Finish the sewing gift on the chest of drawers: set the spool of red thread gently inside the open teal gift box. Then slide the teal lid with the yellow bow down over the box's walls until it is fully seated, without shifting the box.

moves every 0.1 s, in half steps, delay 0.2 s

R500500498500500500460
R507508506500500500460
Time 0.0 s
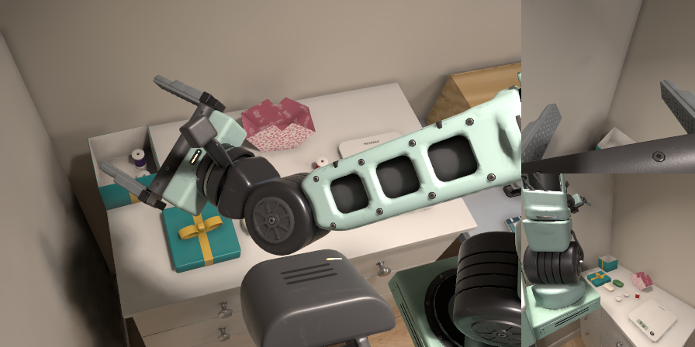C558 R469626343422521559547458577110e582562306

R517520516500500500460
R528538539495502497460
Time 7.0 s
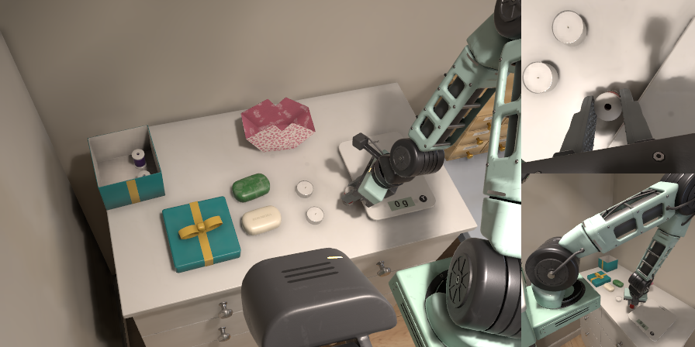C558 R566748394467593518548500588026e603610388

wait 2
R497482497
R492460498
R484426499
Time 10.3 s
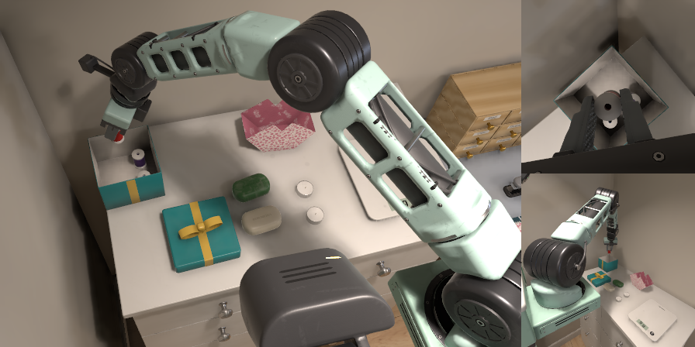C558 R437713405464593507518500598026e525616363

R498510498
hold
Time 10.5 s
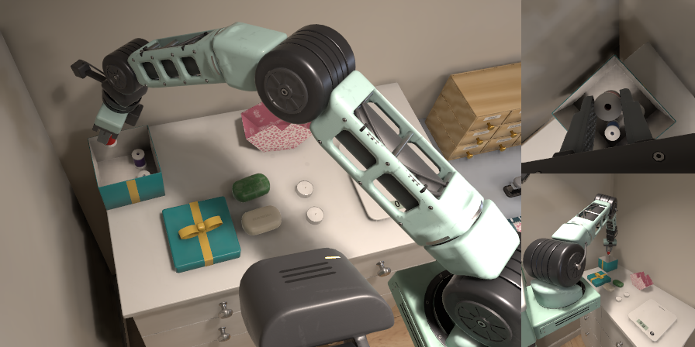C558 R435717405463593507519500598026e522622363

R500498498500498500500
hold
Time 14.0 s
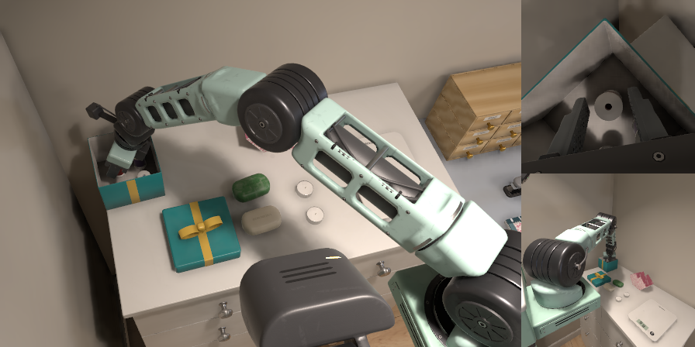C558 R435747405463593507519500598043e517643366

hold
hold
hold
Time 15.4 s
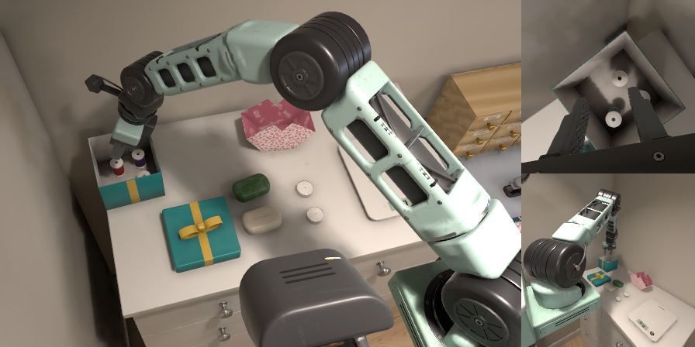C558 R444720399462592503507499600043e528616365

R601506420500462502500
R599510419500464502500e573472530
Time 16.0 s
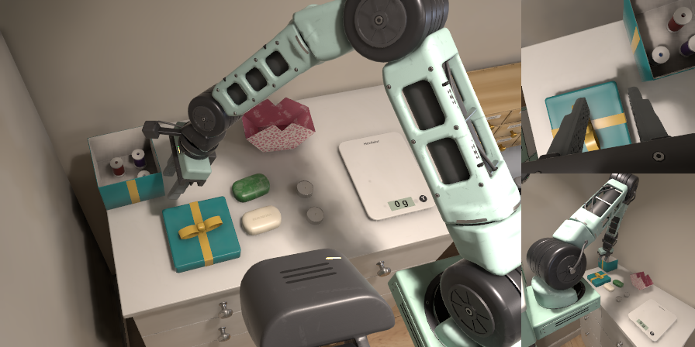C558 R472722377461592489471500596043e549603372

R535548473500492500500e498524518
R513528487
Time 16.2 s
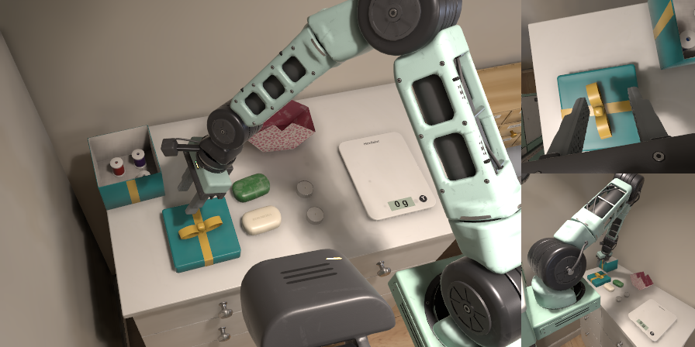C558 R480726371462591485463500593043e552604375

R505512495
hold
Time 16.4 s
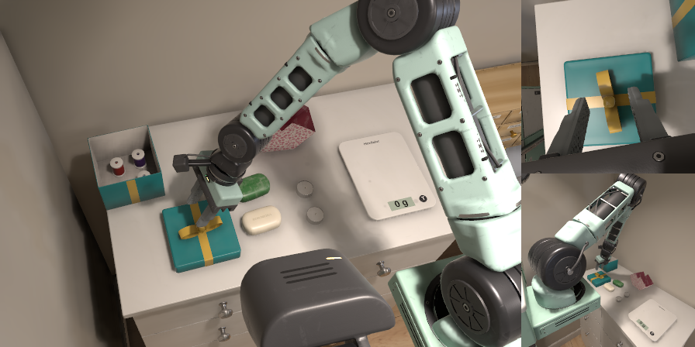C558 R483731368463591484459500591043e552606377

hold
R500506498
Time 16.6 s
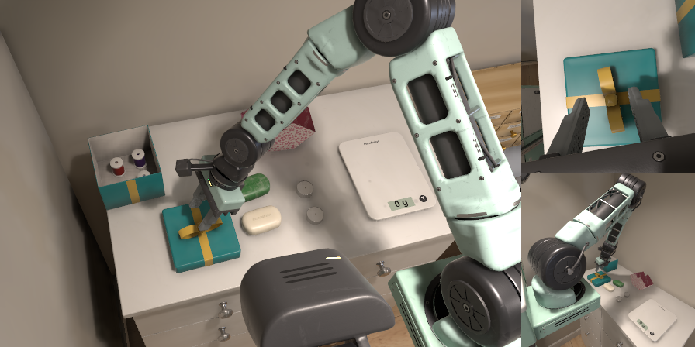C558 R484733367463591484459500591043e551607377

R500516498
R500532498
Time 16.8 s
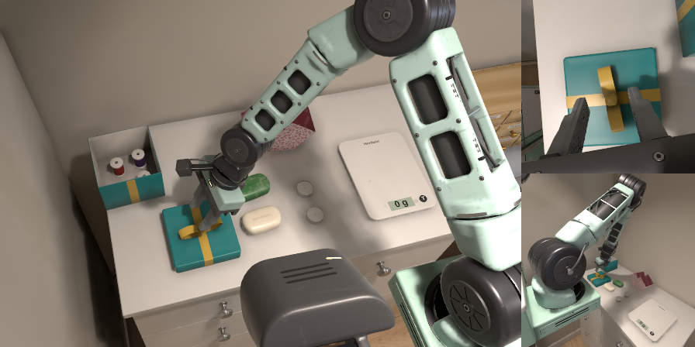C558 R484733368463591483459500591043e551607377

R500542498
R500546498
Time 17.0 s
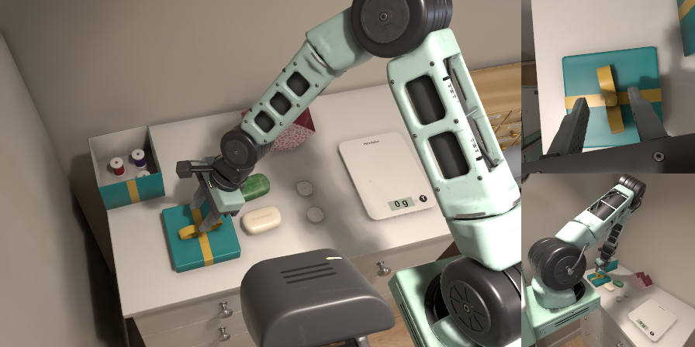C558 R484735367463591483459500591043e551608378

R500542498
R500532498
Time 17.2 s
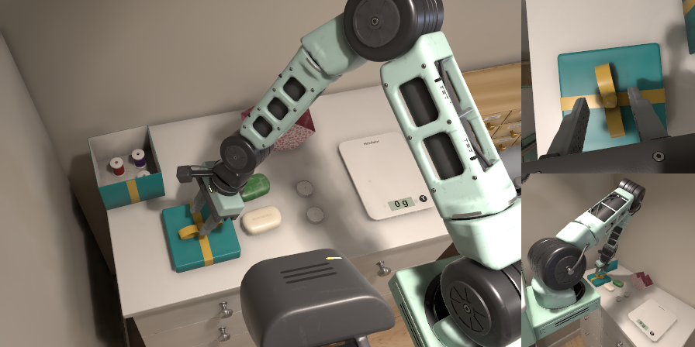C558 R484739367463591483459500591043e549611379

R500522498
hold
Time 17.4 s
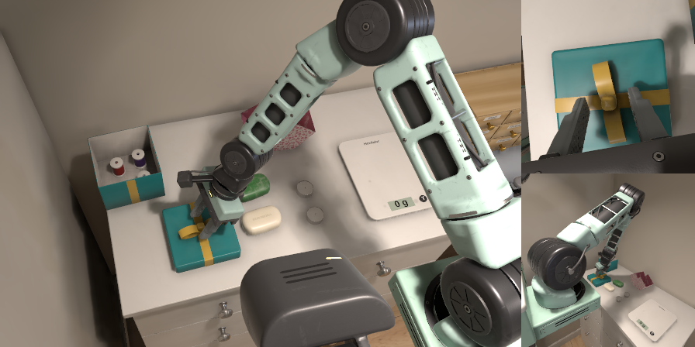C558 R484743367463591483459500591043e548614380

R500502498
hold
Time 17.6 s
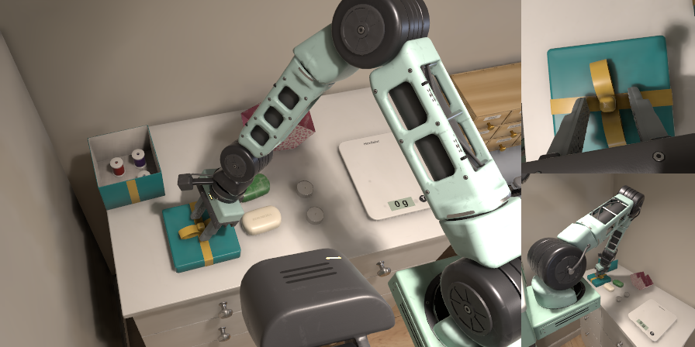C558 R484745367463591483459500591043e547616381

hold
R500498498500500500466
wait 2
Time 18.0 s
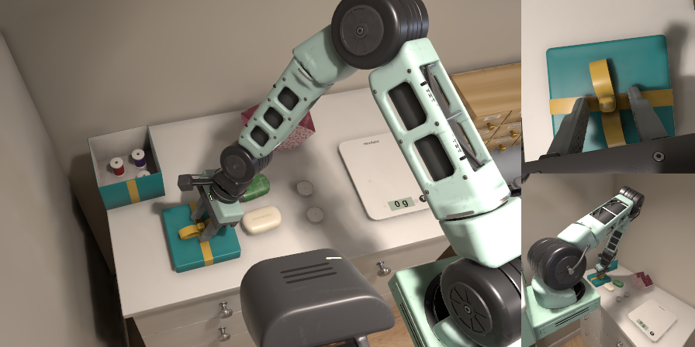C558 R484745368463591483459500591043e547617381

hold
hold
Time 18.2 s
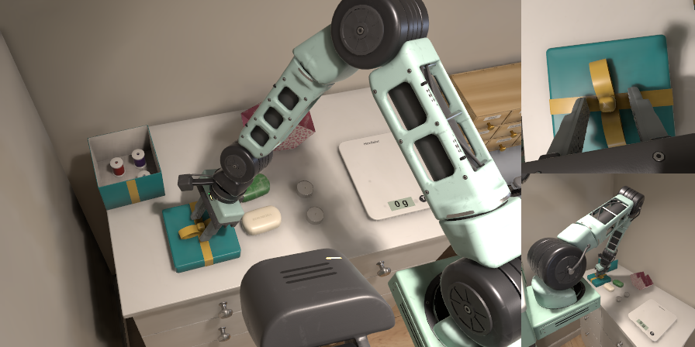C558 R484745368463591483459500591043e547617381

hold
hold
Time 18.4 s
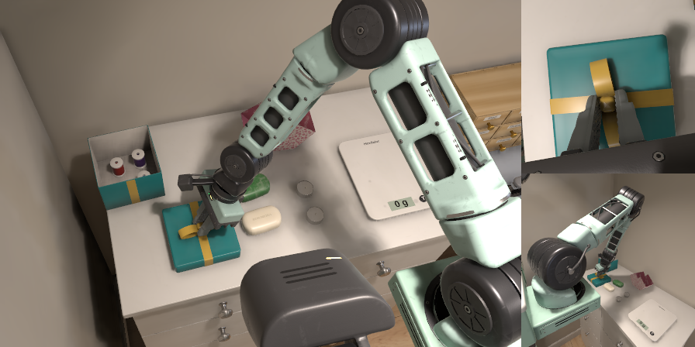C558 R484745368463591483459500591017e547617381

hold
R500482498
R500458498
R500424498
R498400500500498500500
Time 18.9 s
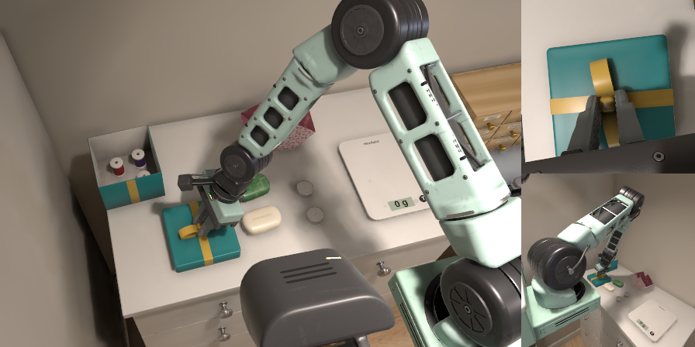C558 R484745368463591483459500591017e547616381

R490384506
R478384516e543434471
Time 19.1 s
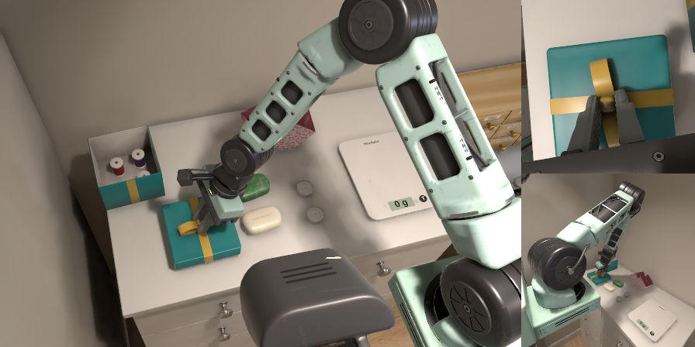C558 R484739367463591483459500591017e549611379

R456396533500498500500
R436420549
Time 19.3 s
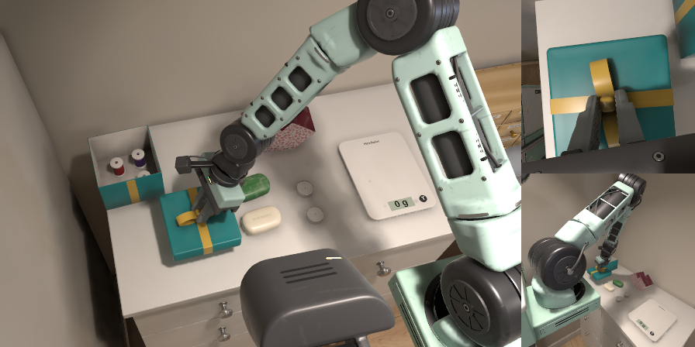C558 R484728368463591483459500591017e553604376

R416450564500496500500
R407474572
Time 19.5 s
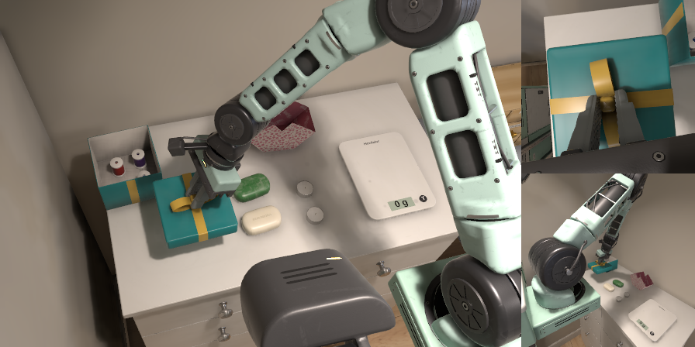C558 R480718371463591483458500591017e556599373

R404492575
R403498577500498500500e444576523
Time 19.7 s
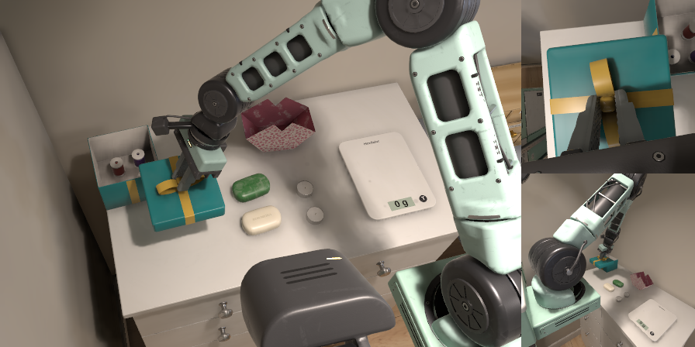C558 R473712377463591483458500591017e555600373

R403500577e440584520
R408502574e438588513
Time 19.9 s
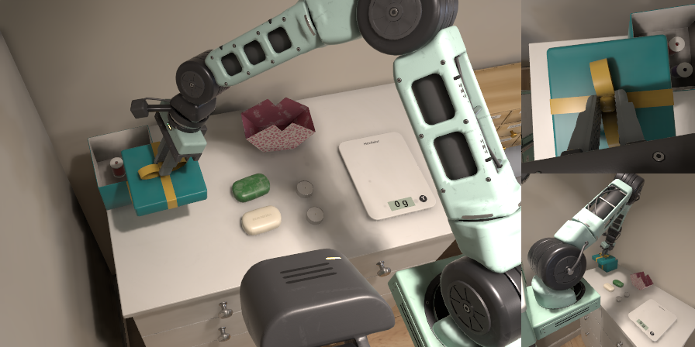C558 R464711384464591482457501590017e550605375

R423512563e441584506
R440526548
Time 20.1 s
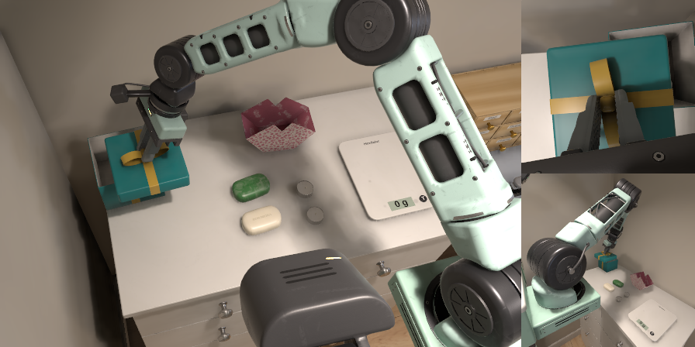C558 R455711391464592481456501590017e544613377

R463534529
R483532513
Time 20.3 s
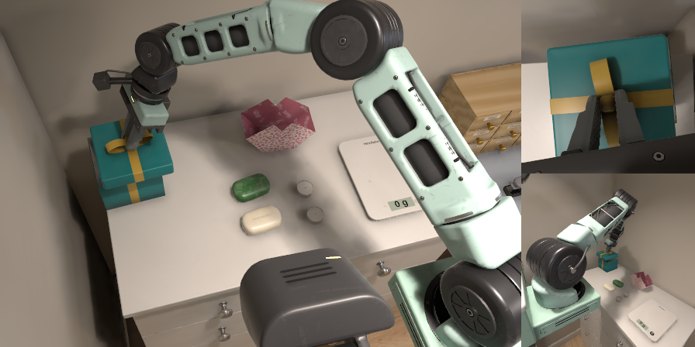C558 R447712398464592481456501590017e538622378

R496520501
R500508498
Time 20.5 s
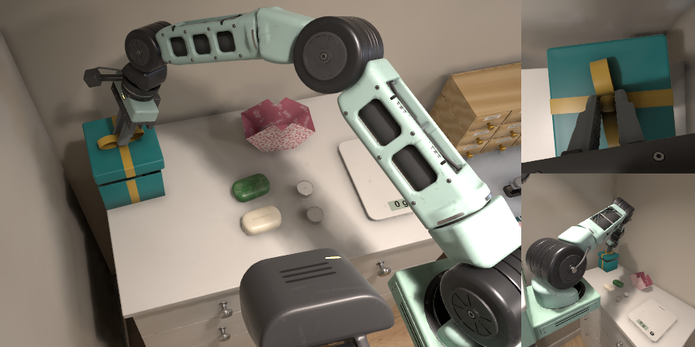C558 R443716401464592481456501590017e534628378

R500500498
hold
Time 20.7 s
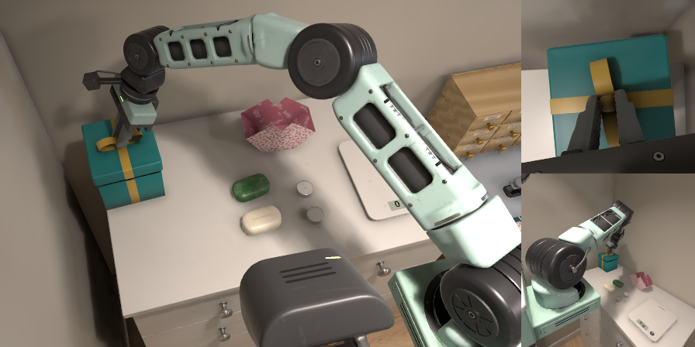C558 R442718402464591482456501590017e533630378

hold
R500500498
R500504498502500502500
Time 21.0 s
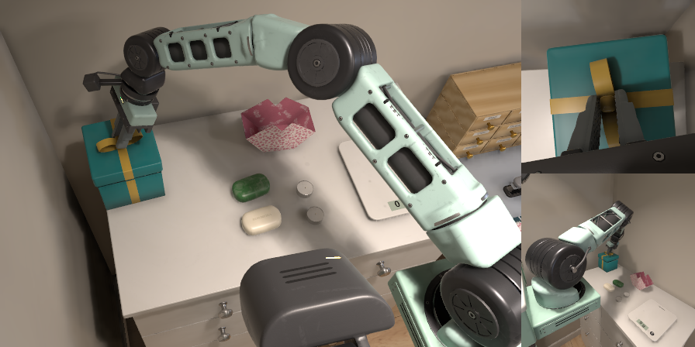C558 R442719402464591482456501590017e533631378

R500508498
R502510498
R500510498
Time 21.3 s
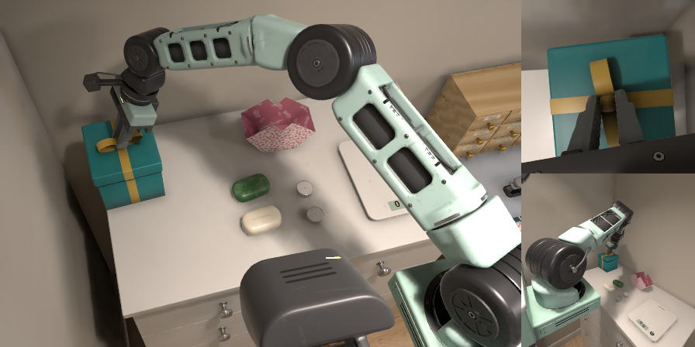C558 R442719402464591482456500590017e533631378

R500510498
R500510498
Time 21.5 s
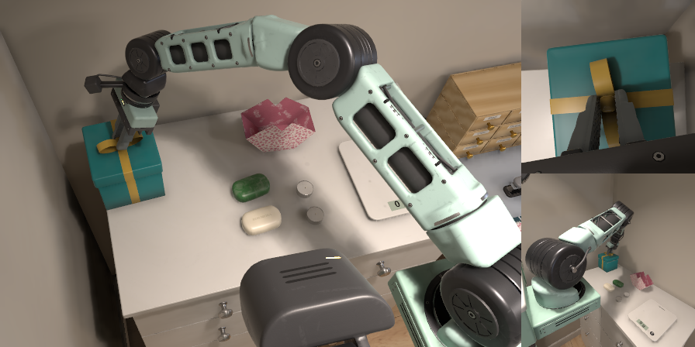C558 R442720402463591482456500590017e534631378

R501510496
R501512496
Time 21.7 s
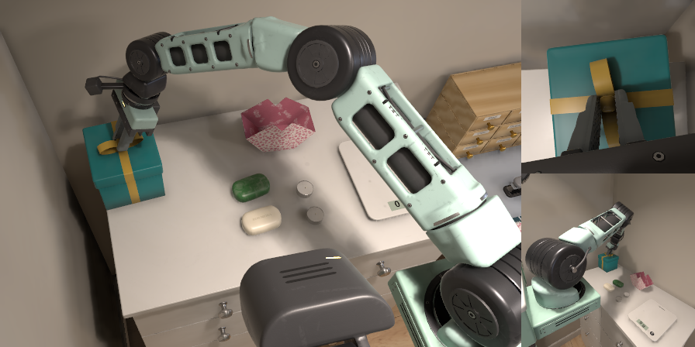C558 R442721402463591482456500590017e533632379

R500508498
R502510498
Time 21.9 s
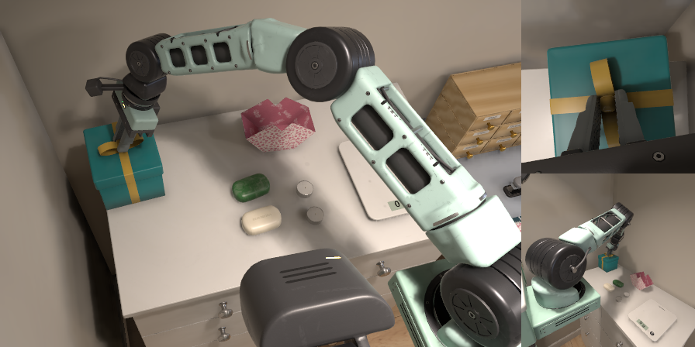C558 R442722402463591482456500590017e533633379

R500510498
R500510498
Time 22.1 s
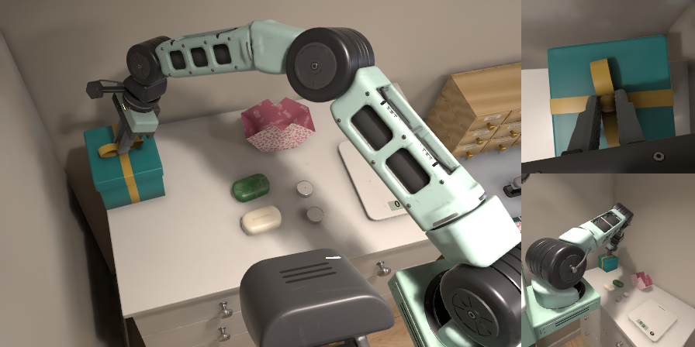C558 R442723402463591482456500590017e533633379

R500510498
R500510498
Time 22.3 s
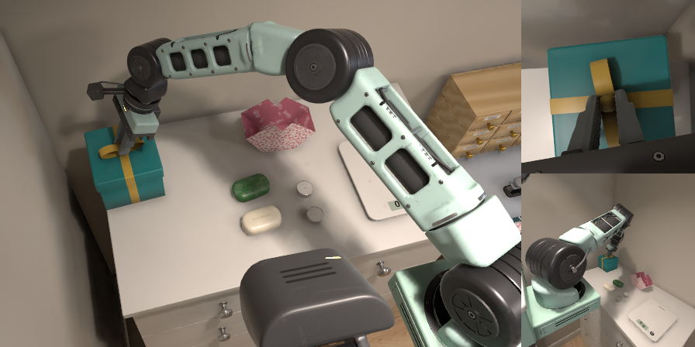C558 R442725402463591482456500590017e533634379

R500510498
R500510498
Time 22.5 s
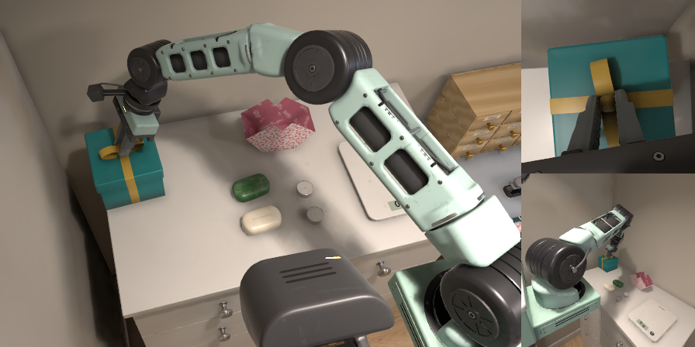C558 R442726402463591482456500590017e533634379

R502510498
R500506498
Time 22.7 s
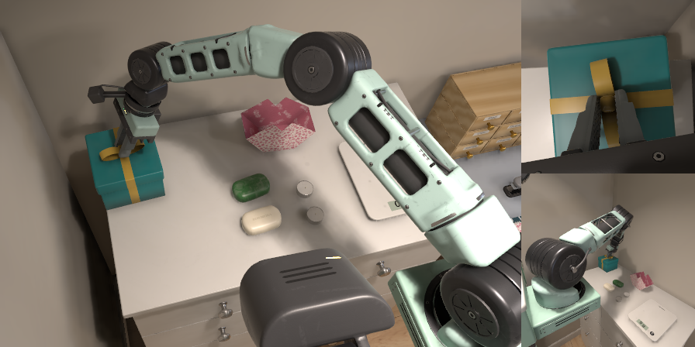C558 R442727402463591482456500590017e532635379

R500506498
R500498498
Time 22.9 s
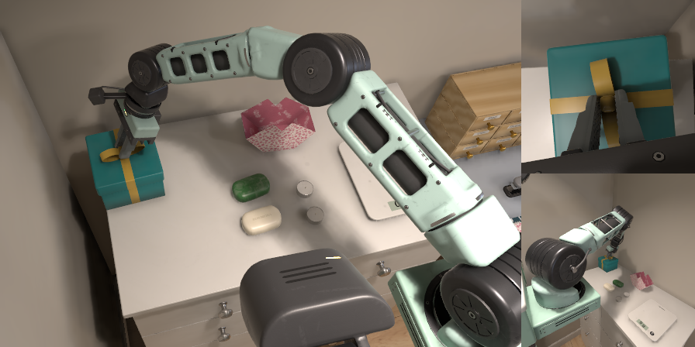C558 R442728402463591482456500590017e532636379

hold
hold
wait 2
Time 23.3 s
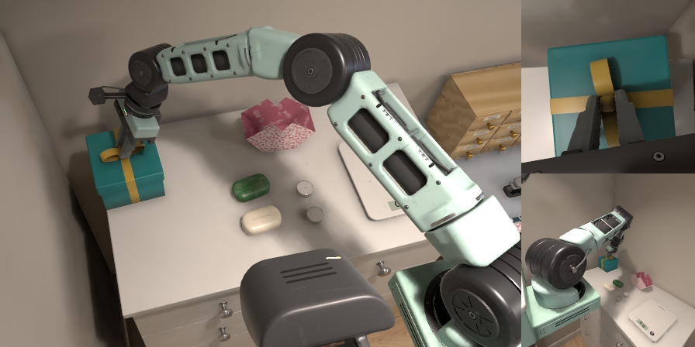C558 R442728402463591482456500590017e532636379

hold
R500498498500500500533
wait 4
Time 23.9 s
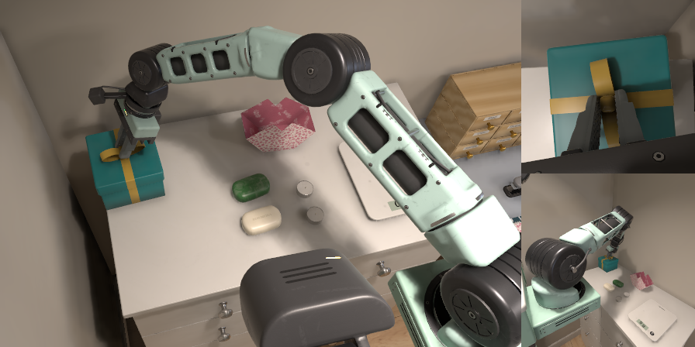C558 R442728402463591482456500590017e532636379

hold
R500496498
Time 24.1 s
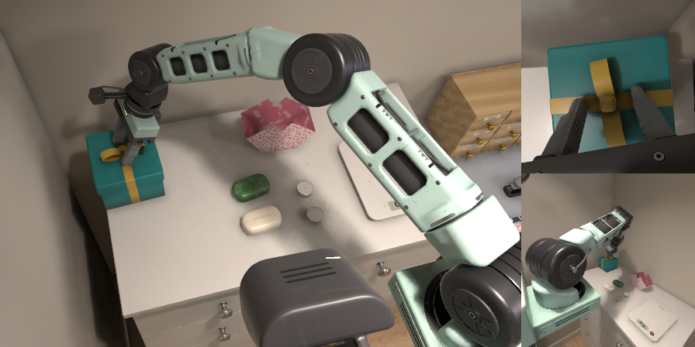C558 R442728402463591482456500590050e532636379

R504482499
R508462500
R520430502
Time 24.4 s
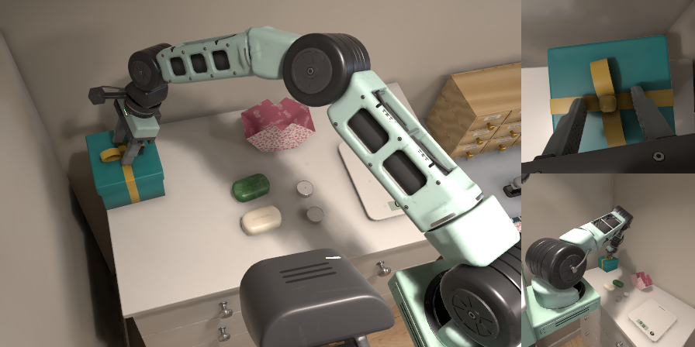C558 R442727402463591482456500590050e532636379

R531406501
R549396492
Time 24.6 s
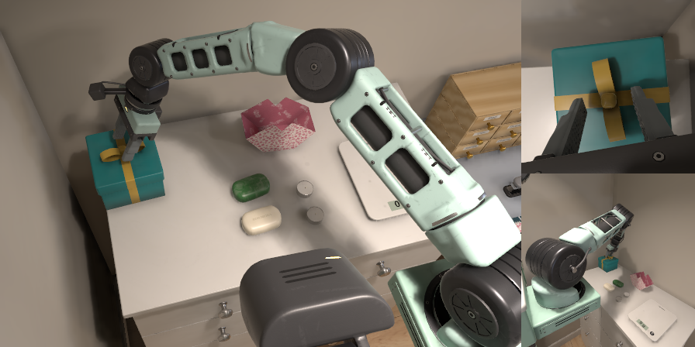C558 R443723402463591482456500590050e533634379

R563404483
R562426481
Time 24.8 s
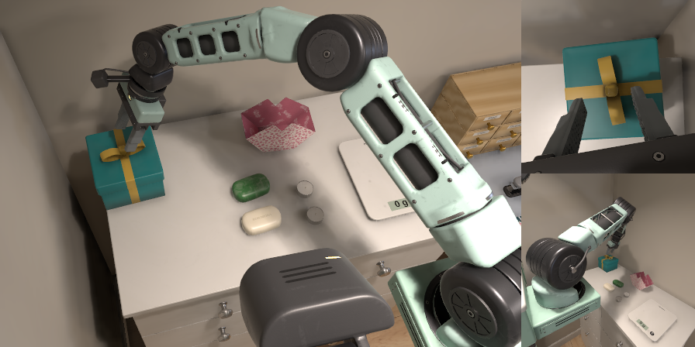C558 R446714402463591482456500590050e536627379

R549444484
R525472489
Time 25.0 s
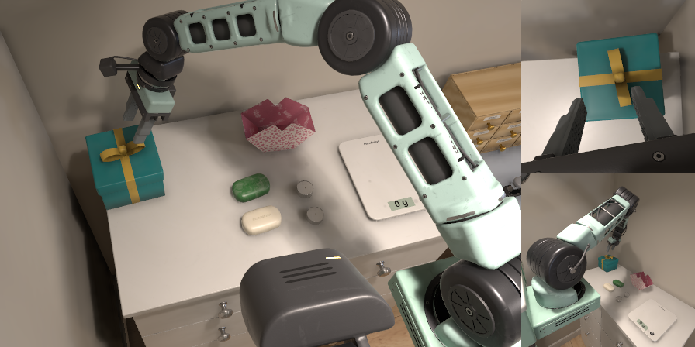C558 R452706401463591482456499590050e542617378

R510488494
hold
